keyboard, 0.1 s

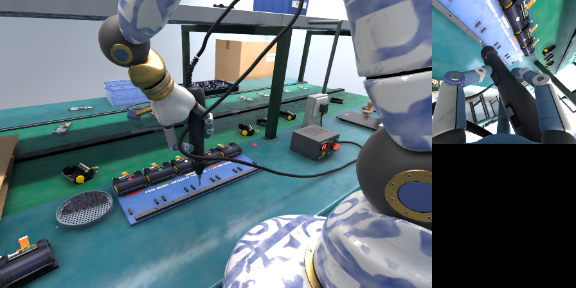R -42 224 499, 39 81 44, 41 -58 71, 36, tips 0 -32 145, 18 13 148, -22 11 148. Base. Camera 399, 1 44 90, 100 -3 0

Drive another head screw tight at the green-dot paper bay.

> a9 r8 w12 x15
